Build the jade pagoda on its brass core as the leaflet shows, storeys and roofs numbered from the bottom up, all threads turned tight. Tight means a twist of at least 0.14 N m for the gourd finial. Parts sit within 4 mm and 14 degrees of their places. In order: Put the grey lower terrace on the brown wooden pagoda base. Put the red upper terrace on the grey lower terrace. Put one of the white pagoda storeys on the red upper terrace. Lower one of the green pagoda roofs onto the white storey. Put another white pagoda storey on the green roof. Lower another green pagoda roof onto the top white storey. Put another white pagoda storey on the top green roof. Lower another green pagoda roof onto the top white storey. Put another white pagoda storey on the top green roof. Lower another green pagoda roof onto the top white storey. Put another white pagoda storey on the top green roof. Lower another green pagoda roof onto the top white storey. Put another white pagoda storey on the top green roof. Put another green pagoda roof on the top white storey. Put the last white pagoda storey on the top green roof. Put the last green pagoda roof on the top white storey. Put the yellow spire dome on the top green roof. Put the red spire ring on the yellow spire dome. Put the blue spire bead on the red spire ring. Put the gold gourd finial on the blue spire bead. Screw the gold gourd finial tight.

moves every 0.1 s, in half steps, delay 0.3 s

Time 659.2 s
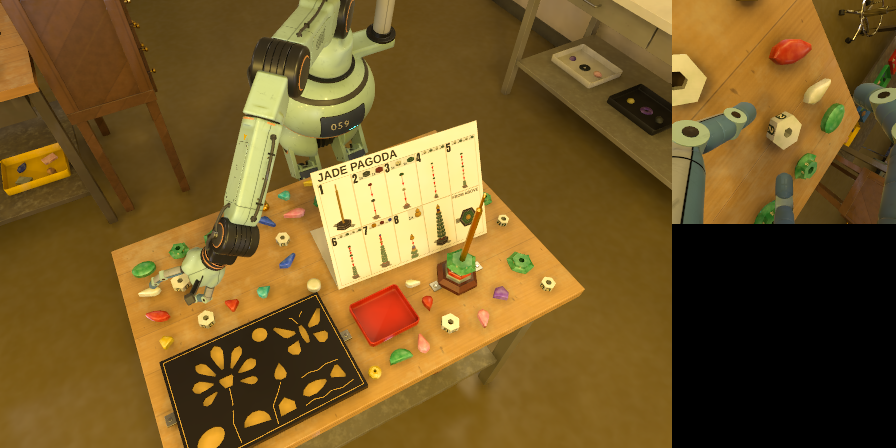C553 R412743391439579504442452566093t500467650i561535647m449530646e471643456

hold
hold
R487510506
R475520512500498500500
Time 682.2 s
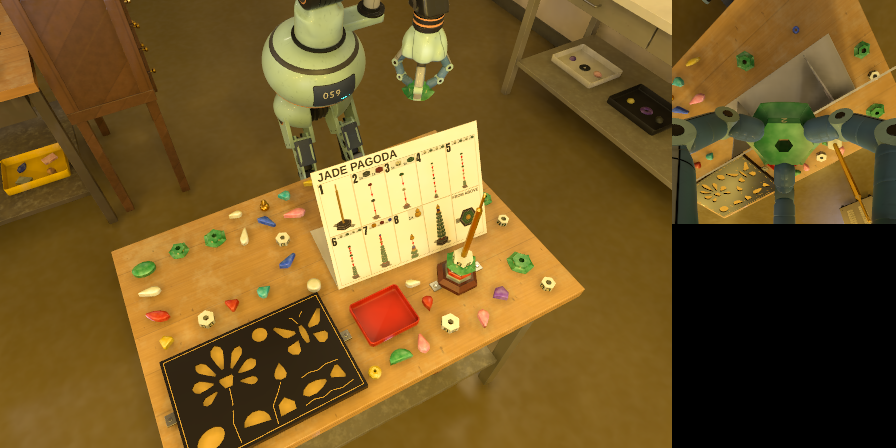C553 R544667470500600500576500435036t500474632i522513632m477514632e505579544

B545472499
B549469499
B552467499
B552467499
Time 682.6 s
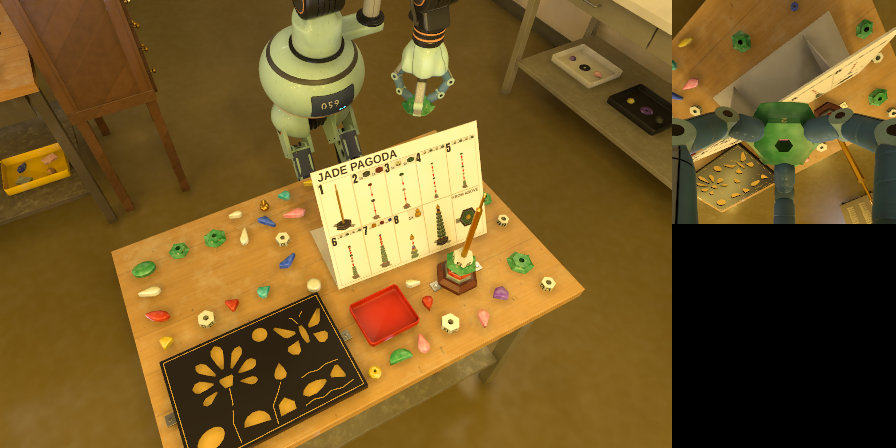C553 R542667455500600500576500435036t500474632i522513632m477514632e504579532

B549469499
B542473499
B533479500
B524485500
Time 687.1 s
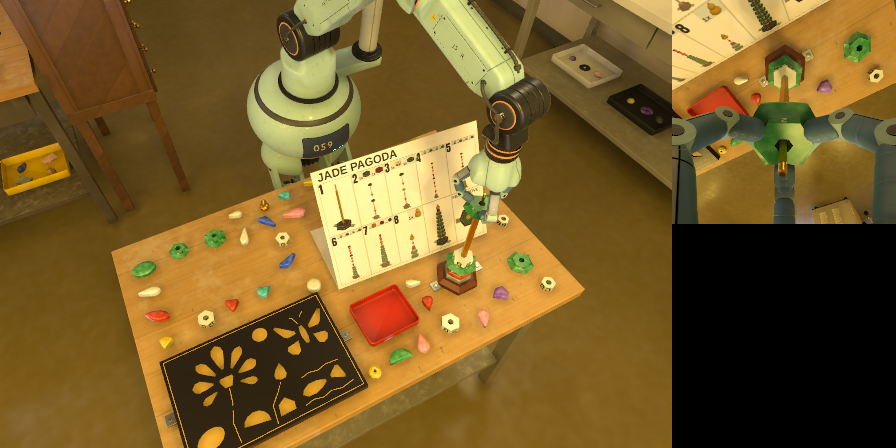C553 R572690406498600501584502446036t500474632i522513632m477514632e521598469

hold
Rt500503499i497498499m504498499
R502498499t500500501i499500500m501500500
R502492499t500498500i502501500m498501500
R500484500500498500500t500496500i503502499m496502499
R494482501498488490500t500493503i510506507m491505507
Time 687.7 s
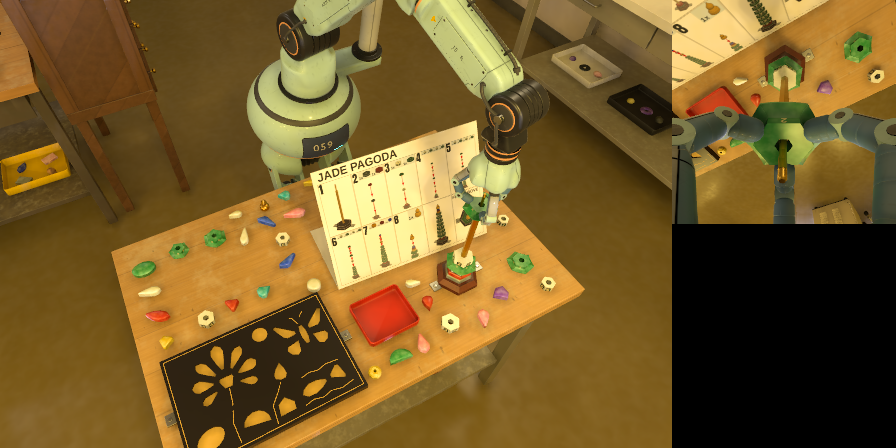C553 R572691406498600501584502446036t500474632i522513632m477514632e521598469

R487486501493478481500t500486511i519511514m485508513
R484494503493474475500t500481513i516509513m488507511
R486502502493474475500t500485510m490506508
R486506502491472476500i503502502
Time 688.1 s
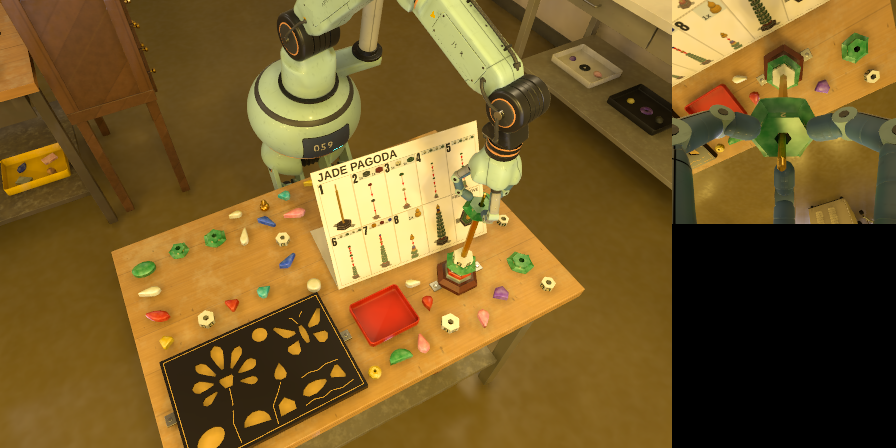C553 R572688406501600500586499449045t500470633i526515633m473516633e519596470

R487506501491472476500
R487504501493474475500
R488506499493474475500
R492506497493472475500
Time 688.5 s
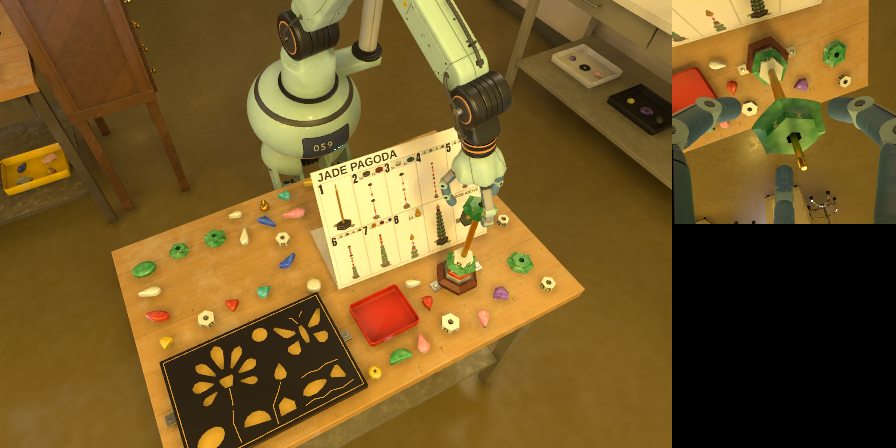C553 R569688407520598496593480468081t500451647i542524646m459524646e512589474

R496510495492474477500
R498520496495484485500
R499528498
R500530500
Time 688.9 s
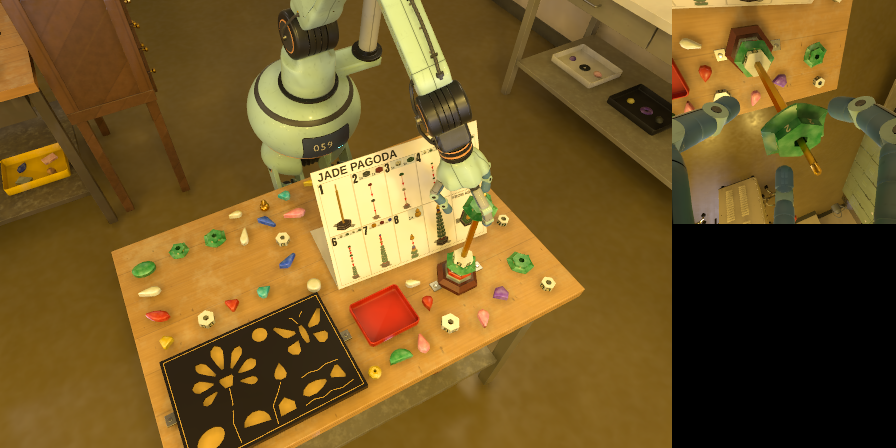C553 R567689407539592497591461488082t500451647i542525646m458525647e507587475

R500524500
R500514500
hold
hold
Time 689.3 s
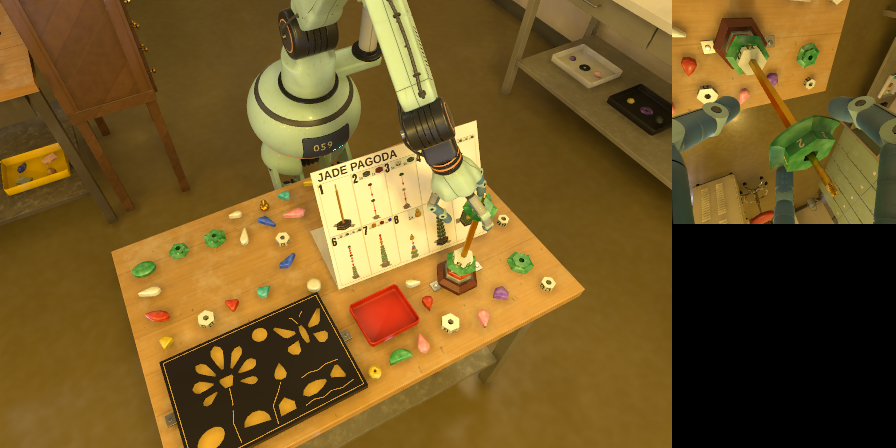C553 R567694406546589498589454495082t500451647i542525646m458525647e506589472

hold
Rt500510495i490494493m510494492
Rt500507497i496498499m503498499
Rt500507500i492495500m507495500
Rt500505495i496498496m503498496
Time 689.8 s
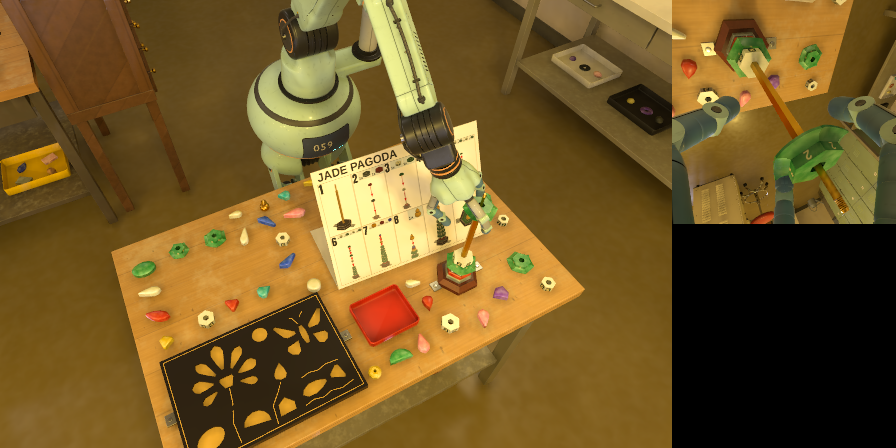C553 R567696406546589498589454495082t500451647i542525646m458525647e507590471

Rt500504499i495497497m506497497
Rt500505499i493496497m507496497
Rt500506500i492495498m509495498
hold
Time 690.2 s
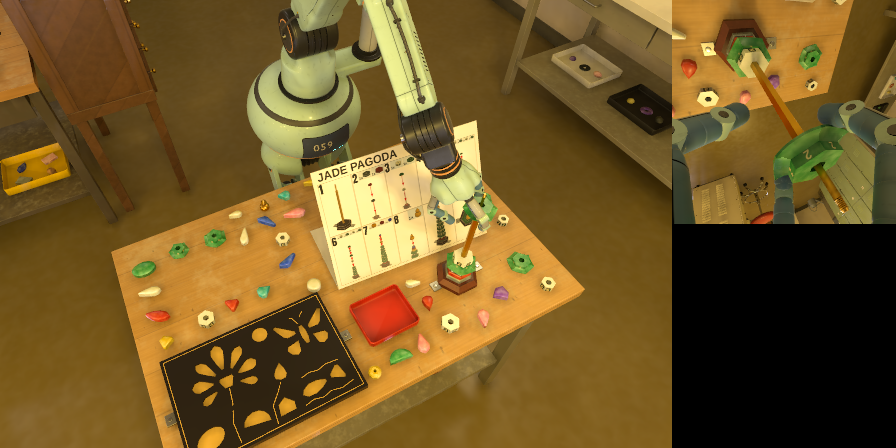C553 R567696406546589498589454495061t500461642i533519642m467519643e507590471

Rt500504498i494497498m507497497
Rt500503498i496498498m505498497
Rt500502498i497499498
R500498500t500501498i497499498m503499498
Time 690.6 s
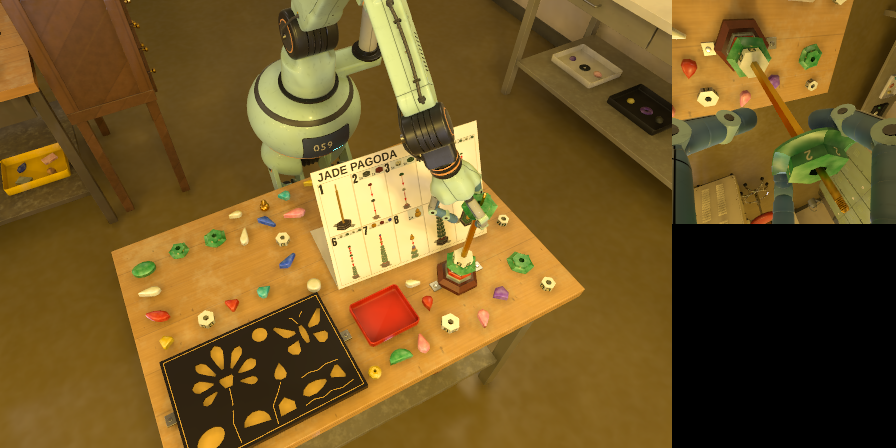C553 R567696406546589498589454495047t500467642i527515640m473515640e507590471

R500496500i498499498m502499498
Rt500500499
R499498498500490500500t500493500i509506501m491506501
R500498496500476500500i511507501m489508501
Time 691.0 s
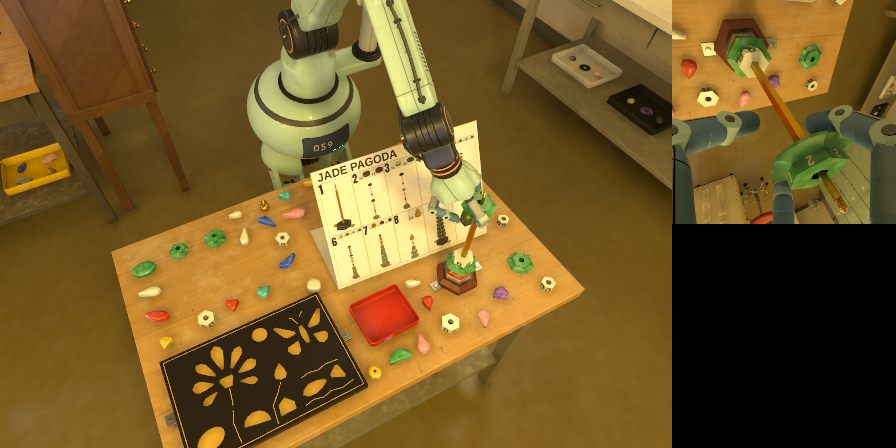C553 R567696406546589498589454495042t500470639i524514638m475514638e507590471

R499500494500466500500i512508501m489508501
R500500491500462500500t500496501i508505500m493505500
R501500493500462500500t500499500i503503500
R502502495500464500500t500499500i499500500m501500500
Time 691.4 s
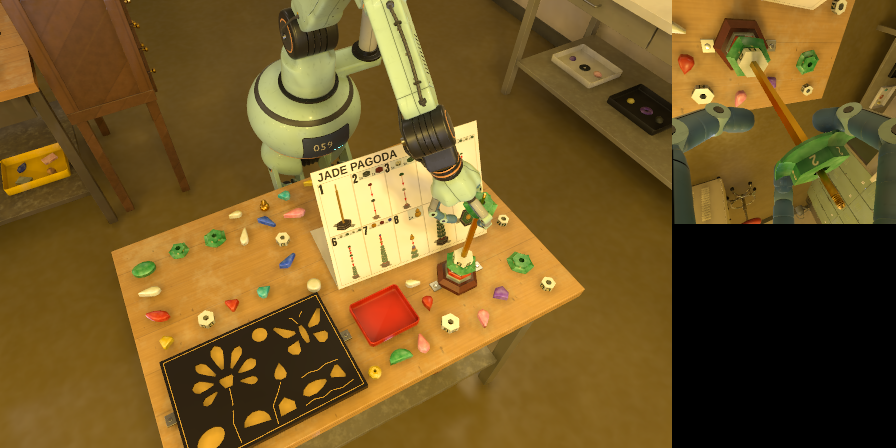C553 R567695406546589503589454506057t500464639i532518639m468518639e507591470

R502506495500466500500t500501499i496498501m504498501
R503510492500470500500i496497500m505497500
R502516495500478500500m505497500
R500522500m505497500
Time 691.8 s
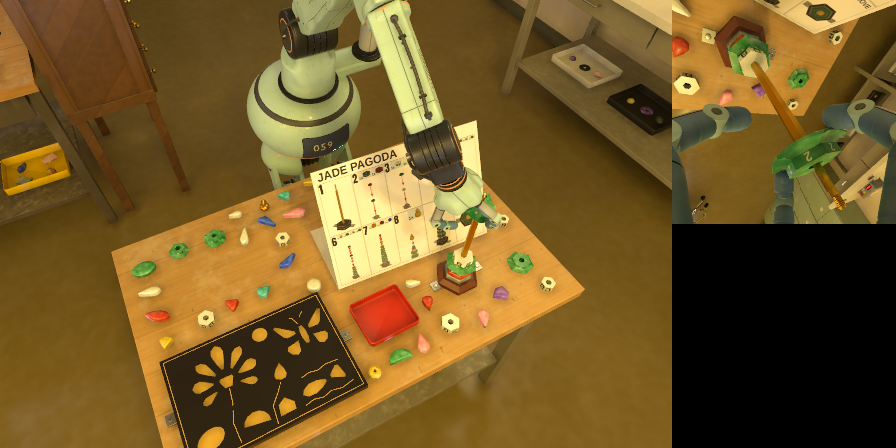C553 R567695405543589516584454530066t500462639i536521639m463521639e508596464

R501532502m504498499
R500544500
R501560497m500500499
R499572498m499501500
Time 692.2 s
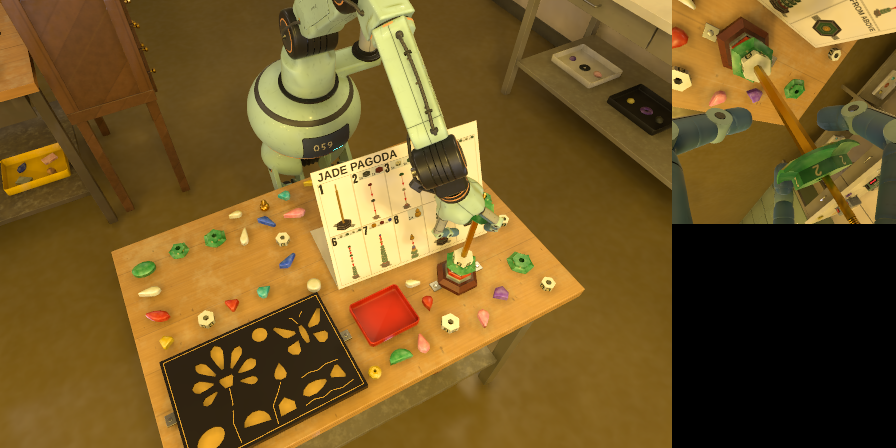C553 R568699404541589521579454541059t500463639i533519639m468518639e510601460

R500576500
R500570500
R500564500498500501500
R503560501
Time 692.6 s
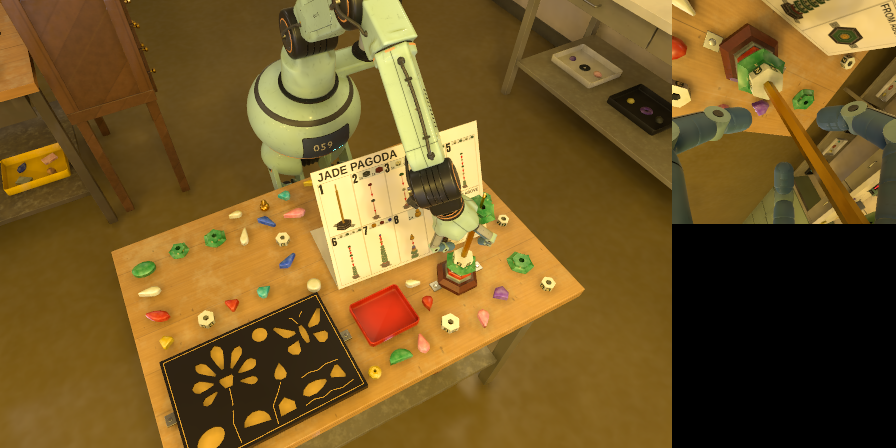C553 R568713404541589521579454541058t500463639i533519639m469518638e512606456

R502550499
R500540500
R500532500
R500530500i499500500
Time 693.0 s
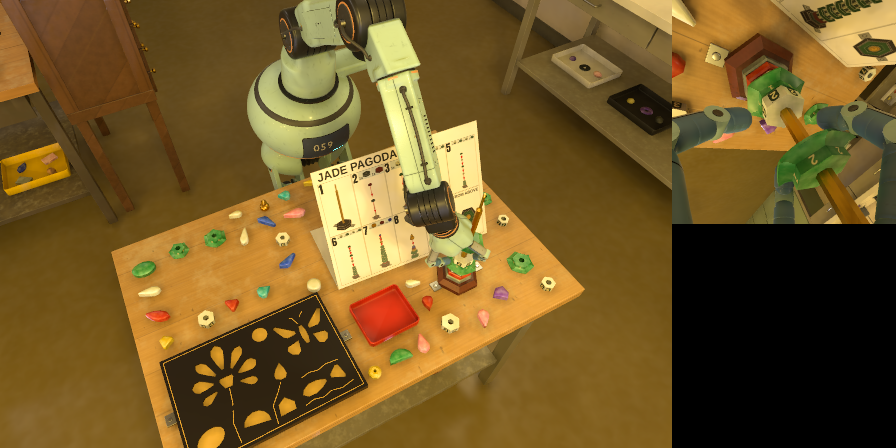C553 R568727404540589521579454541059t500463639i533519639m468519638e514613451

R500526500
R500522500
R500518500
R499514498
